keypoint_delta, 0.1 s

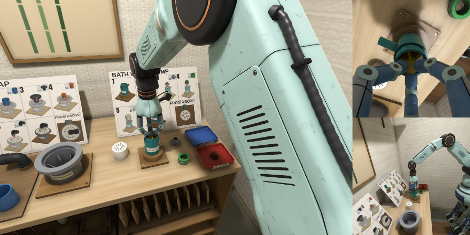R -84 417 508, 1 100 0, 24 0 -97, 7, tips 0 -12 145, 11 6 146, -9 5 146. Base. Camera 550, 2 57 82, 100 -3 0

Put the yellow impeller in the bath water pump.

R500506500498499504501499496t500519489i475487482m523485482 B500500500
